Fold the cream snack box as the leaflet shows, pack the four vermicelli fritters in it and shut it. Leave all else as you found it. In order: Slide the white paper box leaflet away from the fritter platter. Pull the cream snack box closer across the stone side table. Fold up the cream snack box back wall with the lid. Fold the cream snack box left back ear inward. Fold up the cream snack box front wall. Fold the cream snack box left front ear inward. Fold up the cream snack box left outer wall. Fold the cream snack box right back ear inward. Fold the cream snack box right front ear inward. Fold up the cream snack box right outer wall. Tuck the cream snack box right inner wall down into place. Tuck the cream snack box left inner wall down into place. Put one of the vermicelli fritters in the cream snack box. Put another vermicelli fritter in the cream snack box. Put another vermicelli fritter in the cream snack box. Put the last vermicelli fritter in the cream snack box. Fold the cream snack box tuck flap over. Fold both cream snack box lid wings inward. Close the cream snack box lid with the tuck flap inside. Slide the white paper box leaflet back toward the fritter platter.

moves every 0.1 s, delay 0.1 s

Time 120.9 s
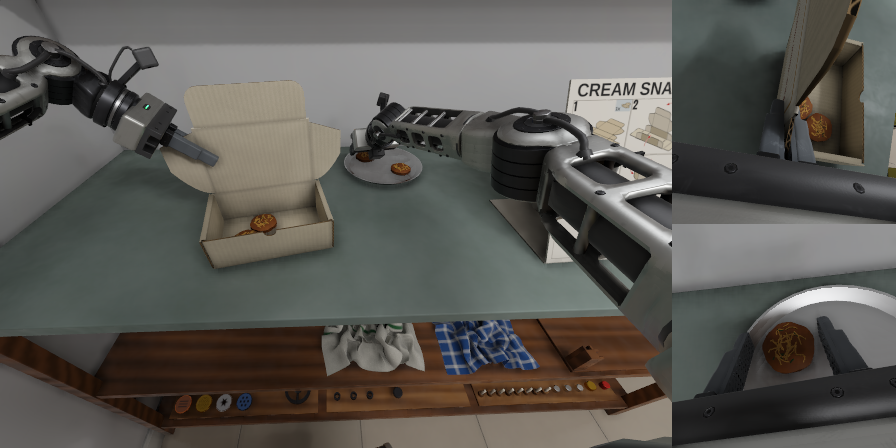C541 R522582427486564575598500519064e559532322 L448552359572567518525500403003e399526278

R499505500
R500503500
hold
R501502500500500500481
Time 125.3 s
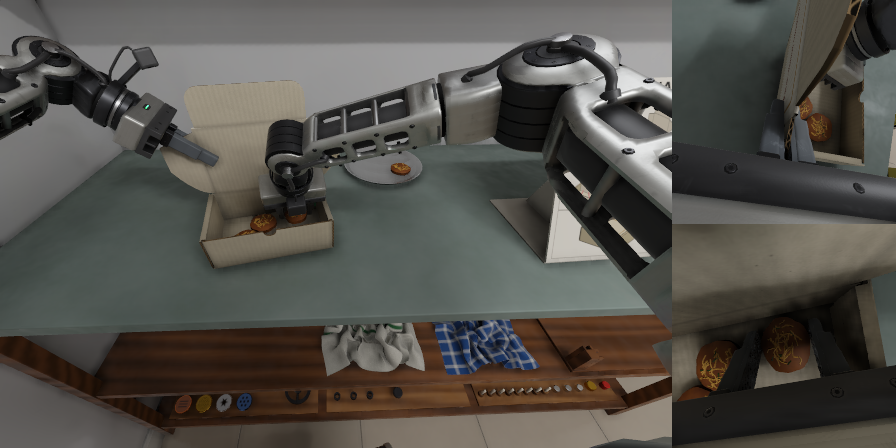C541 R480585361489589545597499525047e553515321 L448552359572567518525500403003e399526278

R500500500500500500514
hold
hold
hold
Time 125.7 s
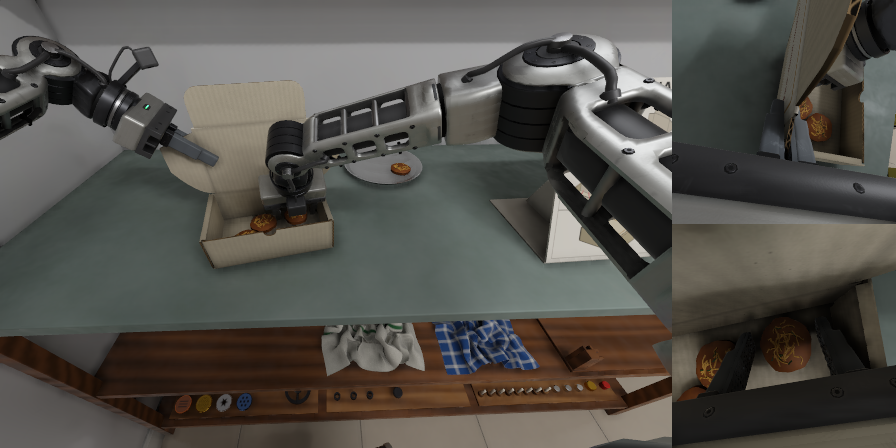C541 R480585361489588545597499525061e553515321 L448552359572567518525500403003e399526278

R501494498
R501482495
R503467490
R506455484
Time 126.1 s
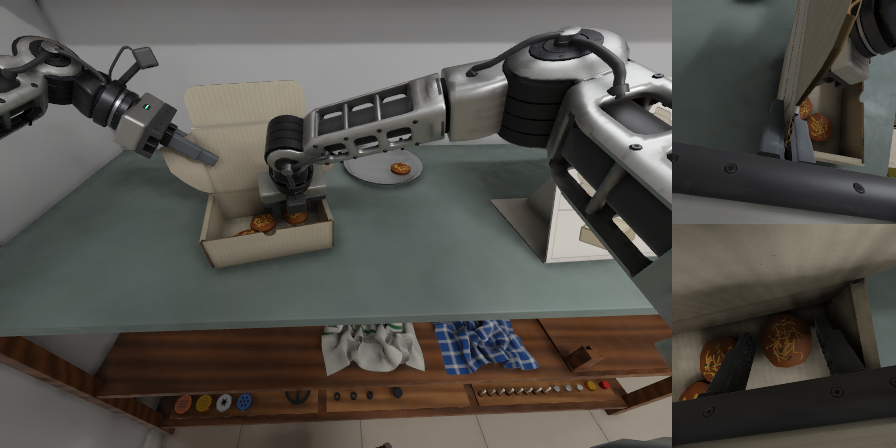C541 R480581360489588545597500525061e554513320 L448552359572567518525500403003e399526278

R512453482e518470491
R524462484500501500500
R539475490499502500503
R556487501499503500500
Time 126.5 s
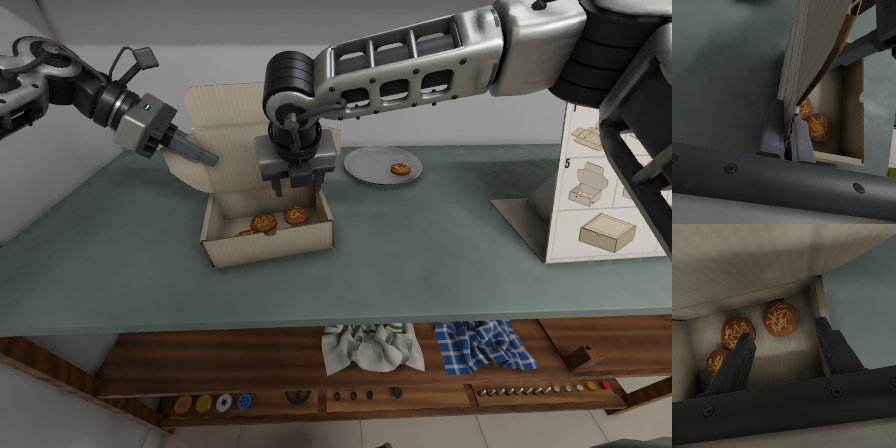C541 R486563353489588546597500524061e562502317 L448552359572567518525500403003e399526278

R564494516499505500500
R561499531498506500500
R553503542498507499500
R547504547498507499500e516507495
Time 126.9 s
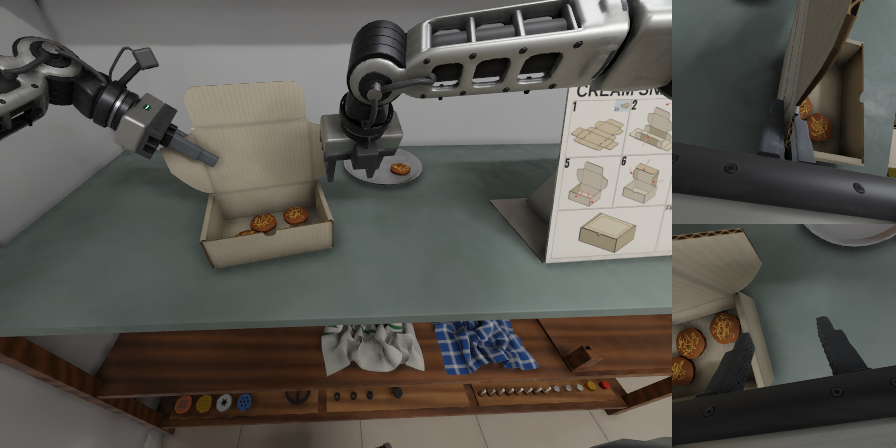C541 R511559359491589545598501518064e584503312 L448552359572567518525500403003e399526278

R542505547498507499500e507507499
R538508547499507500500
R534514547499506500500
R530519548499506499500
